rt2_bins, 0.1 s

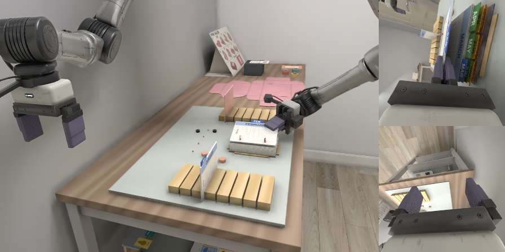R 580 -222 1005, 0 0 -100, 0 -100 0, 94. L 90 136 843, 78 -58 -23, -28 0 -96, 3. Base. Camera 949 199 1224, -85 -34 -40, -34 94 -6

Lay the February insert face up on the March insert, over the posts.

0 128 128 128 128 128 128 0 128 128 128 128 128 128 207 128 128 128
